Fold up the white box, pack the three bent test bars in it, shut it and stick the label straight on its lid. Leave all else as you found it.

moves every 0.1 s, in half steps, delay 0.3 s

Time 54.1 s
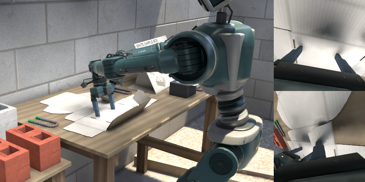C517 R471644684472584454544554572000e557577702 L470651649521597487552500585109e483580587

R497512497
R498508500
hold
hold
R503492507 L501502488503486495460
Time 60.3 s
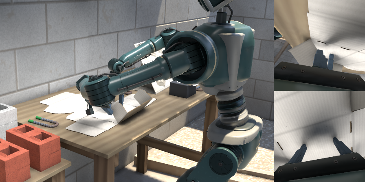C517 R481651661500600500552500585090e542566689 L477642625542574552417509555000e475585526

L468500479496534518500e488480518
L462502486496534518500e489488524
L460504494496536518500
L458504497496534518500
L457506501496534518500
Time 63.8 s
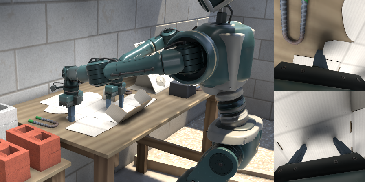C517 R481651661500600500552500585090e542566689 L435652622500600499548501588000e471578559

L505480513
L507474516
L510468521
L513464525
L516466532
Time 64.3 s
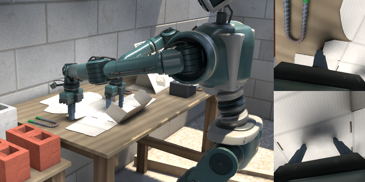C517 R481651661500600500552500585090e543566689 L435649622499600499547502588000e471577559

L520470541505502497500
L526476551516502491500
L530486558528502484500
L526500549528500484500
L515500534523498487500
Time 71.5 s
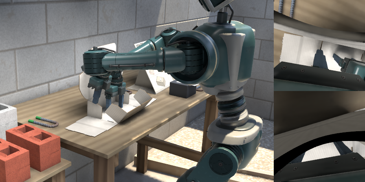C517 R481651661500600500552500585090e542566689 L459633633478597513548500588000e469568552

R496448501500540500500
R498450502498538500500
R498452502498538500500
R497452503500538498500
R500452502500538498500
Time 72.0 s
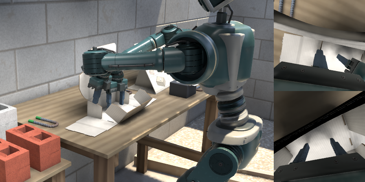C517 R481645661500600500571500570071e543561690 L459633633477597513548500588000e469568552

R502454502500538500500e509462506
R507456506500538500500e512462509
R518462512498538500500e517466516
R527470516498538500500
R537482520500538500500
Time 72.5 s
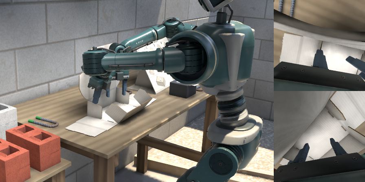C517 R482632661500600500591500542071e545553692 L459633633477597513548500588000e469568552

R540492521500538498500
R542500521498538498500
R544504522498538500500
R544504524500538500500
R544504524500538498500
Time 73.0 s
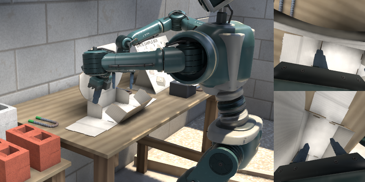C517 R490624665500600500600500509071e552545698 L459633633477597513548500588000e469568552

R542504521498538498500
R542504521498538500500
R544504524500538500500
R542508523500534500500
R524526513500522498500
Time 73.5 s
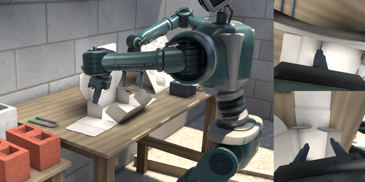C517 R502624670500600500597500474071e561542706 L459633633477597513548500588000e469568552

R504542509
R479536512e483514494
R461518520e478510489
R452508524e478512489
R452514524e478516489
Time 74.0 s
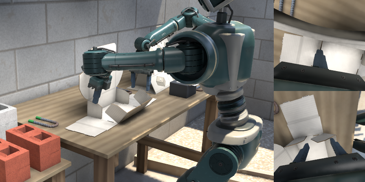C517 R510628674500600500588500452071e568543710 L459633633477597513548500588000e469568552

R452522524e478520489
R456526523500500502500e474520486
R472526514e485518493
R486524507
R496524501
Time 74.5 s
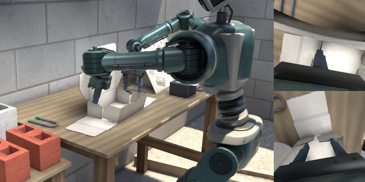C517 R500631680500600500588500452071e562547707 L459633633477597513548500588000e469568552

R496530501
hold
hold
R498528502 L496496501
L495466495
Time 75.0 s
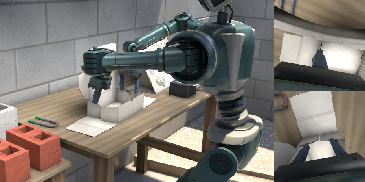C517 R497633681500600500588500452071e560549706 L459633633477596513548500588000e469568552

R500526502 L496458462497500495500
L500472424496500491500
L500490404494500489500
L498496403494500489500
L494508405492500488500
L490522406492500488500
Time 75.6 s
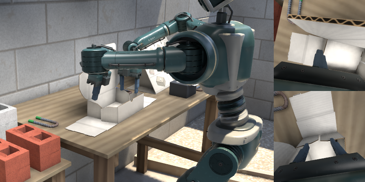C517 R497633681500600500588500452071e560548706 L459627625480597511548500588000e468564544

L487534409494500489500
L482542412494500490500
L482548414492500490500
L480556420492500488500
L486572442494500489500
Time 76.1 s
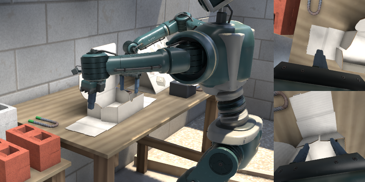C517 R497633681500600500588500452071e560548706 L458629600490599506548499588000e472565522

L491582467494500490500
L494568489495500493500
L497544497
L498530502e496502509
L500524502e496502509
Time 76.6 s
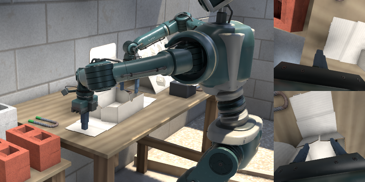C517 R497633681500600500588500452071e560548706 L455645582499600501548500588000e477569513

L497514503
hold
hold
L506508511
L510506519
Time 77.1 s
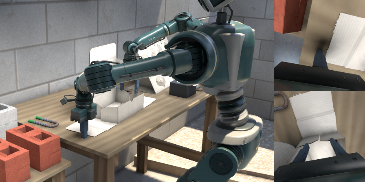C517 R497633681500600500588500452071e560549706 L455652581500600500548500588000e476571515

L515506526
L513504525
L510502521
L505498513
L505492513
L505482515
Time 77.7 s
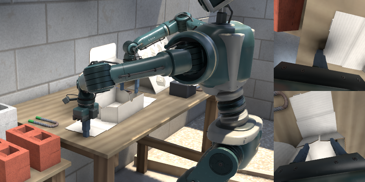C517 R497633681500600500588500452071e560549706 L457652584500600499548501588000e475571517

L504474517509500496500
L506468520518502492500
L509464523528502486500
L511460527535502481500
L514462532537500479500
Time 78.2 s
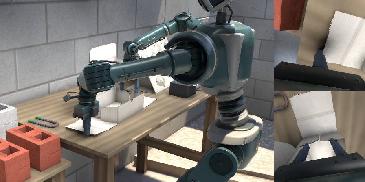C517 R497633682500600500588500452071e560548706 L457649584500600500547500588000e475570516

L517466536537500479500
L521472545535500481500
L525480553530500484500
L530494558521500488500
L529504557512500492500
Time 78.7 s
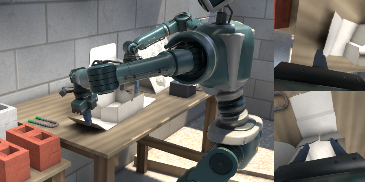C517 R497633682500600500588500452071e560548706 L459639589514595526545470584000e480569508

L523524546
L514540532502500498500
L503552513e495514515
L498548500
L498514502
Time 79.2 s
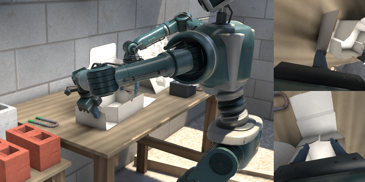C517 R497633682500600500588500452071e560548706 L466638601522589541542453578000e478572511

L504478509
L513452527
L518446539500502500515
R498528502500500502500 L521454545
L521466545500500500524
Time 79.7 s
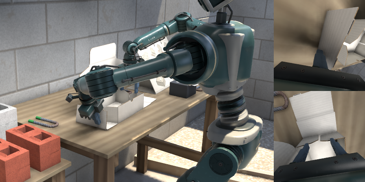C517 R497633681501600500588499452071e560548706 L467644603522588541542453578000e478573512

L520476547
L519486547500500498517
L521494545497500497500
L521498543488500497512
L520504541480500498500e479486567
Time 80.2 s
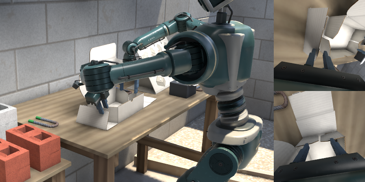C517 R496633681500600500588500452071e560549706 L472633613522589541542453578027e475571518

L517510536471502500505e480484584
L512518529467502501500
L509524523467504501500
L503532513467504503500
L499538506468504505500
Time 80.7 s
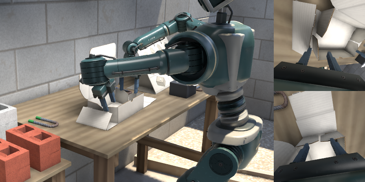C517 R496633681500600499588500452071e560549706 L477633623523593529542463583052e470569534

L496544501470504506500
L494546499472506504488
L496544499481504504500
L497540497489502504480
L495528495
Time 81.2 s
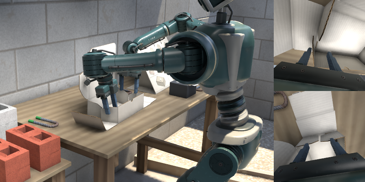C517 R496633681500600499588500452071e560549706 L479641626521598500546490588052e469570553

L495514495498500500483
L493504494
L497500497500502500489
L497498497500502500500
L498496502
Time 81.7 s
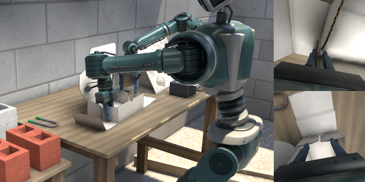C517 R496633681500600500588500452071e560549706 L477648624518598490547500588019e470572558

L498496502
L498496502
hold
hold
hold
